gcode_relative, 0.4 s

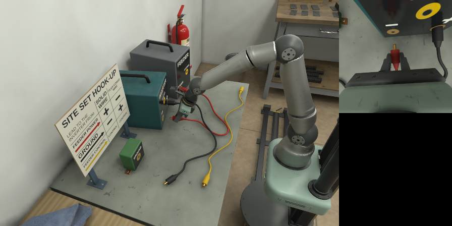R 592 38 57, 45 8 -89, 18 -98 0, 23. Base. Camera 271 819 857, 31 -67 -67, -93 -36 -7

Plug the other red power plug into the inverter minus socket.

G91 G1 X16.3 Y2.8 Z-2.2 A0.2 B0.1 C-0.6 S13.0
